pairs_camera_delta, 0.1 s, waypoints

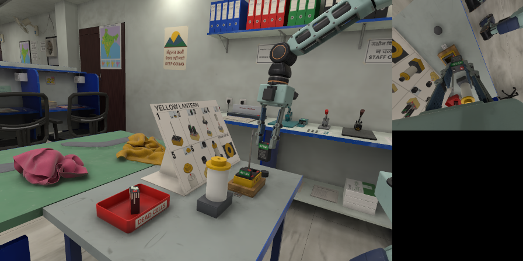R 232 34 736, -17 98 8, 67 18 -73, 35. Base. Camera 337, 6 -98 -21

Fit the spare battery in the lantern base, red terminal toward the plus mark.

position x=-30 y=+14 z=+21 rotation rx=+0.4 ry=-13.2 rz=-1.1 grip=-35 | base forward=+0 left=+0 turn_left=+0.0
